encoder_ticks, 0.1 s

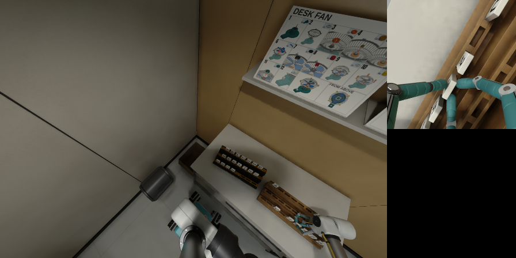R joints 65 80 -83 107 80 -74 28, 461 -507 64, 0 0 -100, 100 1 0, 17, tips 0 -14 199, 13 7 200, -14 8 199. Torso joints 434. Base. Camera 33 35 1127, 41 38 -83, 67 -74 -1
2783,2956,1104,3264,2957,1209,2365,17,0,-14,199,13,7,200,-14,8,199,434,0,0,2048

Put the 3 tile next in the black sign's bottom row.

2780,2953,1097,3258,2953,1219,2365,0,0,-2,195,-2,-1,193,1,-1,194,434,0,0,2048
